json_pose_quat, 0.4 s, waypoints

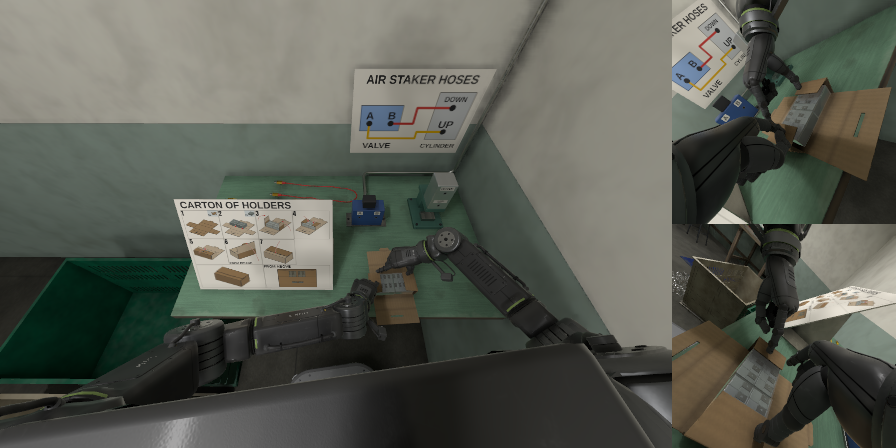R 402 -225 52, 2 12 -99, 15 98 12, 56, tips 13 -7 103, 13 88 104, 5 36 63, -8 34 56, -18 33 50. L 336 -128 39, 8 -5 -100, -83 55 -9, 0, tips 28 -66 79, 25 -92 102, 4 -34 54, -8 -32 49, -18 -32 46. Base. Camera 124 -11 739, 57 -7 -82, -12 -99 0
{"right": {"position": [0.402, -0.225, 0.052], "rotation": [0.005, 0.076, 0.995, 0.060], "gripper": 0.056, "thumb": [0.013, -0.007, 0.103], "index": [0.013, 0.088, 0.104], "middle": [0.005, 0.036, 0.063], "ring": [-0.008, 0.034, 0.056], "little": [-0.018, 0.033, 0.050]}, "left": {"position": [0.336, -0.128, 0.039], "rotation": [0.024, -0.473, 0.880, -0.039], "gripper": 0.000, "thumb": [0.028, -0.066, 0.079], "index": [0.025, -0.092, 0.102], "middle": [0.004, -0.034, 0.054], "ring": [-0.008, -0.032, 0.049], "little": [-0.018, -0.032, 0.046]}, "base": [0.000, 0.000, 0.000]}

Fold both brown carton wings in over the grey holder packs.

{"right": {"rotation": [0.005, 0.076, 0.995, 0.061], "thumb": [0.013, -0.006, 0.103], "index": [0.013, 0.089, 0.104], "middle": [0.006, 0.036, 0.063], "ring": [-0.008, 0.034, 0.055]}, "left": {"rotation": [0.024, -0.472, 0.880, -0.039], "thumb": [0.028, -0.065, 0.079], "index": [0.024, -0.091, 0.102]}}
